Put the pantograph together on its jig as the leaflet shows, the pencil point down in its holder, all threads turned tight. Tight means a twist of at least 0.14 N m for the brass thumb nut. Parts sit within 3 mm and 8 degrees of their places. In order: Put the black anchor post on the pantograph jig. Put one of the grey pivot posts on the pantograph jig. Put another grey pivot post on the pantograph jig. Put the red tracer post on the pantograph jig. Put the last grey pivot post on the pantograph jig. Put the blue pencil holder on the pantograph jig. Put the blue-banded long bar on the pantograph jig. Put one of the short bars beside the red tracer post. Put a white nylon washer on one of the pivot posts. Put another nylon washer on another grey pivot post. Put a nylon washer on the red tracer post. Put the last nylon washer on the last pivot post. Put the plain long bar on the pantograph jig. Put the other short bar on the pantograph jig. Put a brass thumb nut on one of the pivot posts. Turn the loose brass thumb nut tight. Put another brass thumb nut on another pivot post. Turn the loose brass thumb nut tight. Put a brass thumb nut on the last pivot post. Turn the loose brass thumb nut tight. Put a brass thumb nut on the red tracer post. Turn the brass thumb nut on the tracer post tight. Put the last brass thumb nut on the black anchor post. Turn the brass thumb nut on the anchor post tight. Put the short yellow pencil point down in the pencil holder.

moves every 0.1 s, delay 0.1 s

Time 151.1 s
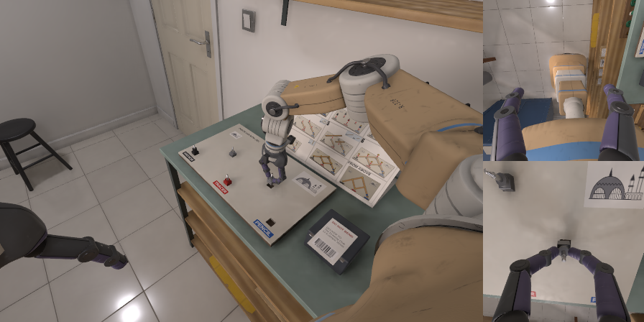C542 R523646385502599512565508424013t500485645i500515645e555548344 L446572268500600499576500565126t500575646i500426647e410497228 E460542

R500503498
R500500497
R500498496
R500498496
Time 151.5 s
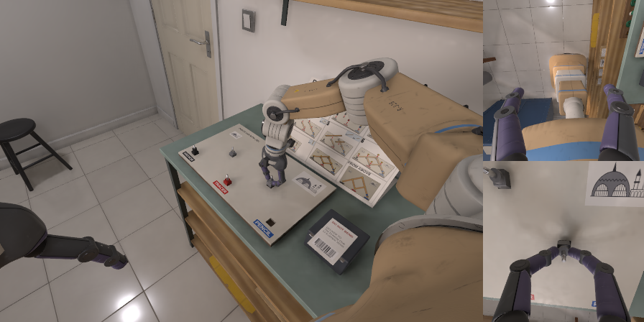C542 R523647384502599513565509424013t500485645i500515645e556548344 L446572268500600499576500565126t500575646i500426647e410497228 E460542

R500499496499499500500
R501500498496499500500
R501501501494500500500
R500502502492501500500
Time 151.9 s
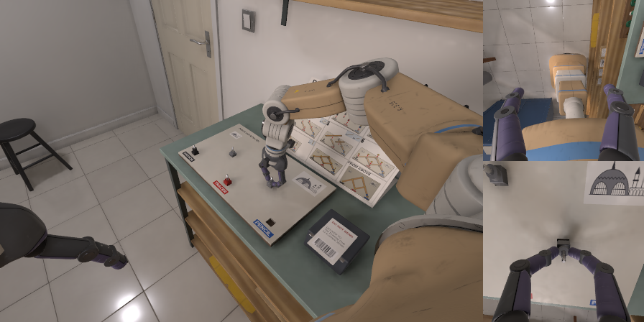C542 R523648384502600509566506425013t500485645i500515645e553549344 L446572268500600499576500565126t500575646i500426647e410497228 E460542

R500503502491500501500
R500500502494500501500
R500498500
hold
